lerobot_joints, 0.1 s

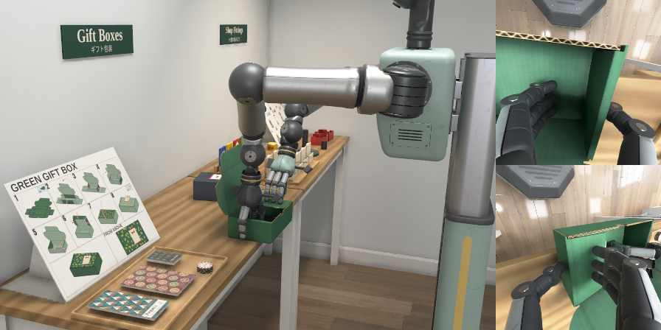R joints 80 51 -103 115 -47 -4 60, 454 -99 848, 6 48 -88, 0 88 48, 39, tips 0 -29 145, 23 30 148, 0 28 146, -23 28 147. L joints 94 15 -123 98 -60 -2 82, 488 83 803, 3 4 -100, -1 100 4, 66, tips 0 43 145, 23 -41 147, 0 -41 147, -23 -41 146. Torso joints 740. Base. Camera -15 1545 1408, 32 -91 -25, -94 -33 2
{"right_j1.pos": 79.6, "right_j2.pos": 50.8, "right_j3.pos": -102.7, "right_j4.pos": 115.5, "right_j5.pos": -46.8, "right_j6.pos": -3.9, "right_j7.pos": 59.9, "right_grip.pos": 31, "right_thumb_x.pos": 0.0, "right_thumb_y.pos": -28.9, "right_thumb_z.pos": 145.1, "right_index_x.pos": 23.0, "right_index_y.pos": 29.7, "right_index_z.pos": 147.5, "right_middle_x.pos": 0.0, "right_middle_y.pos": 27.7, "right_middle_z.pos": 146.4, "right_ring_x.pos": -23.0, "right_ring_y.pos": 27.7, "right_ring_z.pos": 146.6, "left_j1.pos": 94.4, "left_j2.pos": 15.1, "left_j3.pos": -123.1, "left_j4.pos": 97.9, "left_j5.pos": -59.7, "left_j6.pos": -2.2, "left_j7.pos": 82.0, "left_grip.pos": 52, "left_thumb_x.pos": 0.0, "left_thumb_y.pos": 42.6, "left_thumb_z.pos": 144.8, "left_index_x.pos": 23.0, "left_index_y.pos": -40.8, "left_index_z.pos": 146.7, "left_middle_x.pos": 0.0, "left_middle_y.pos": -40.8, "left_middle_z.pos": 146.8, "left_ring_x.pos": -23.0, "left_ring_y.pos": -41.2, "left_ring_z.pos": 146.4, "t1.pos": 739.6, "forward.pos": 0.0, "left.pos": 0.0, "turn_left.pos": 0.0}

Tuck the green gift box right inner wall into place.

{"right_j1.pos": 82.9, "right_j2.pos": 44.7, "right_j3.pos": -105.0, "right_j4.pos": 114.0, "right_j5.pos": -52.9, "right_j6.pos": -6.1, "right_j7.pos": 65.9, "right_grip.pos": 24, "right_thumb_x.pos": 0.0, "right_thumb_y.pos": -22.8, "right_thumb_z.pos": 144.1, "right_index_x.pos": 23.0, "right_index_y.pos": 25.2, "right_index_z.pos": 146.6, "right_middle_x.pos": 0.0, "right_middle_y.pos": 25.3, "right_middle_z.pos": 146.4, "right_ring_x.pos": -23.0, "right_ring_y.pos": 25.1, "right_ring_z.pos": 146.6, "left_j1.pos": 93.6, "left_j2.pos": 13.5, "left_j3.pos": -123.8, "left_j4.pos": 97.1, "left_j5.pos": -60.2, "left_j6.pos": -3.6, "left_j7.pos": 83.3, "left_grip.pos": 52, "left_thumb_x.pos": 0.0, "left_thumb_y.pos": 43.0, "left_thumb_z.pos": 144.8, "left_index_x.pos": 23.0, "left_index_y.pos": -63.8, "left_index_z.pos": 146.7, "left_middle_x.pos": 0.0, "left_middle_y.pos": -40.8, "left_middle_z.pos": 146.5, "left_ring_x.pos": -23.0, "left_ring_y.pos": -41.1, "left_ring_z.pos": 147.2, "t1.pos": 738.7, "forward.pos": 0.0, "left.pos": -0.1, "turn_left.pos": 0.0}
